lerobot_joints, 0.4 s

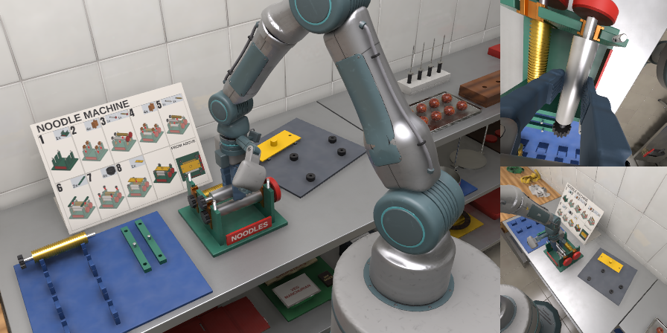R joints -6 24 120 0 36 -72, 485 48 122, 0 0 -100, -98 21 0, 31. Torso joints 233. Base. Camera -326 705 928, 62 -54 -57, -68 -73 -5
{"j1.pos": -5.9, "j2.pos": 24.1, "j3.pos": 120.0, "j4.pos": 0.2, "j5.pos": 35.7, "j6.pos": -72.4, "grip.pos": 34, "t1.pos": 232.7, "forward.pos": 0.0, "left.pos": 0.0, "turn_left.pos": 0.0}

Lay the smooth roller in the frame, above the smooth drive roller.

{"j1.pos": -5.8, "j2.pos": 25.1, "j3.pos": 120.6, "j4.pos": 0.2, "j5.pos": 34.0, "j6.pos": -72.4, "grip.pos": 0, "t1.pos": 232.8, "forward.pos": 0.0, "left.pos": 0.1, "turn_left.pos": 0.0}
